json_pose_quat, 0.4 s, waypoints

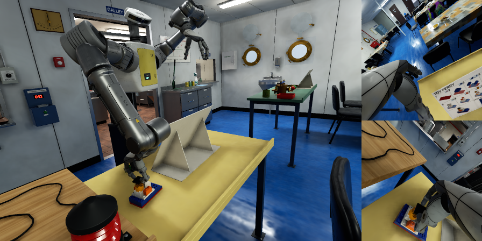R 316 -552 96, -1 7 -100, -98 21 2, 13, tips 16 30 123, 18 70 124, 7 49 68, -11 47 60. L 432 -42 542, -9 5 -99, -97 21 10, 104, tips 9 10 133, 25 -112 135, 6 -113 135, -11 -113 131. Base. Camera 683 -1054 477, -32 91 -27, 95 31 -8
{"right": {"position": [0.316, -0.552, 0.096], "rotation": [0.021, -0.628, 0.777, 0.030], "gripper": 0.013, "thumb": [0.016, 0.030, 0.123], "index": [0.018, 0.070, 0.124], "middle": [0.007, 0.049, 0.068], "ring": [-0.011, 0.047, 0.060]}, "left": {"position": [0.432, -0.042, 0.542], "rotation": [0.020, 0.626, -0.778, -0.048], "gripper": 0.104, "thumb": [0.009, 0.010, 0.133], "index": [0.025, -0.112, 0.135], "middle": [0.006, -0.113, 0.135], "ring": [-0.011, -0.113, 0.131]}, "base": [0.000, 0.000, 0.000]}

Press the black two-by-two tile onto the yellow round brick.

{"right": {"position": [0.316, -0.553, 0.094], "rotation": [0.021, -0.628, 0.777, 0.028], "gripper": 0.000, "thumb": [0.017, 0.038, 0.120], "index": [0.019, 0.062, 0.121]}}
